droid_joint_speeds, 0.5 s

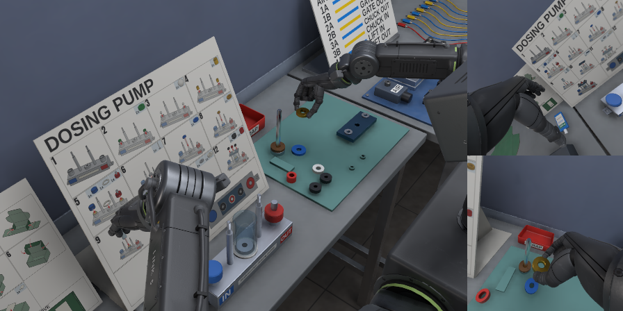R joints 109 74 -114 100 91 -40 44, 565 -333 142, 7 43 -90, 99 -15 0, 18, tips 13 18 104, 12 59 105, 6 38 53, -9 35 47, -18 36 43. L joints 161 69 -133 124 94 -74 50, 438 277 302, 0 0 -100, -100 0 0, 81, tips 13 10 103, 18 -89 104, 3 -90 105, -11 -90 102, -24 -88 86. Torso joints 691. Base. Camera -7 587 934, 50 -56 -66, -76 -65 -2

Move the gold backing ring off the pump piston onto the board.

[-0.13, 0.15, -0.23, 0.02, 0.00, 0.33, -0.19, 0.97, 0.000, 0.000, 0.000, 0.000, 0.000, 0.000, 0.000, 0.000, 0.000, 0.000, 0.000, 0.000, 0.000, 0.000, 0.000, 0.00, 0.00, 0.00, -0.01, 0.00, 0.00, 0.00, 0.00, 0.000, 0.000, 0.000, 0.000, 0.000, 0.000, 0.000, 0.000, 0.000, 0.000, 0.000, 0.000, 0.000, 0.000, 0.000, -0.001, 0.000, 0.000, 0.000]
